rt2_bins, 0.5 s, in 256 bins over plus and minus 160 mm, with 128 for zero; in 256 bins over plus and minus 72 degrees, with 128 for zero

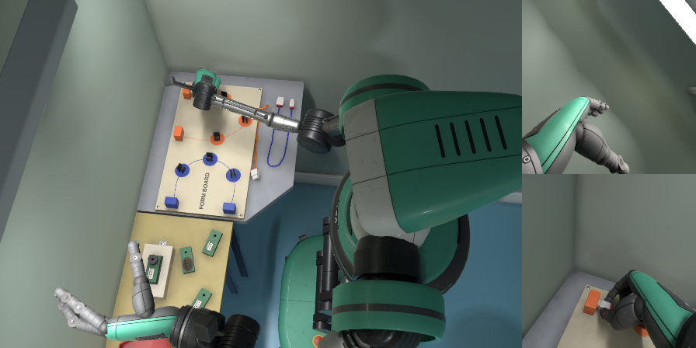R 526 -510 41, 34 -9 -94, -14 -99 5, 2, tips 16 34 124, 16 57 125, 6 46 63, -10 43 55, -22 42 51. L 460 217 702, 65 -76 2, -76 -65 0, 96, tips 15 12 123, 21 -106 124, 4 -106 125, -13 -107 122, -28 -104 102. Base. Camera 181 371 1440, 8 -40 -91, -99 -9 -4

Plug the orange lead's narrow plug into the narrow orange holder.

0 139 132 129 128 128 111 255 129 129 127 129 127 127 128 128 128 128 128 128 128 128 128 128 128 128 128 128 128 0 128 128 128 128 128 128 128 128 128 128 128 128 128 128 128 128 128 128
